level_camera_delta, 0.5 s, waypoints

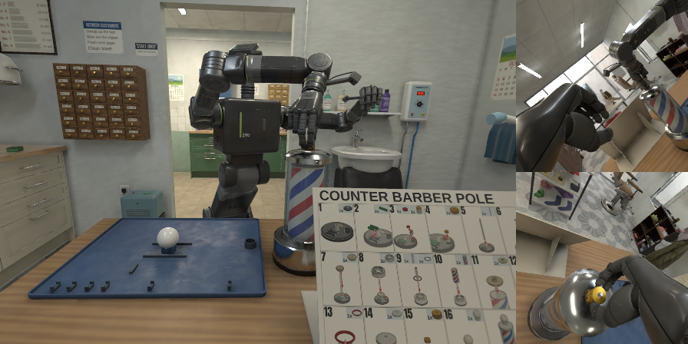R 135 66 652, 0 100 0, -43 0 -90, 27, tips 16 27 124, 23 69 125, 6 69 125, -10 40 65, -21 39 58. L 388 -29 939, -24 71 -66, 36 70 62, 16, tips 15 -31 124, 21 -62 125, 4 -62 126, -12 -62 122, -28 -65 109. Base. Camera 397, 0 22 98, 100 -2 0

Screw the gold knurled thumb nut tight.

R500499500500447499485t500513497i499489498m500491498r500500500l500500501 L500500499500500500500i500499500m500500500r500500500l500500500 B500500500
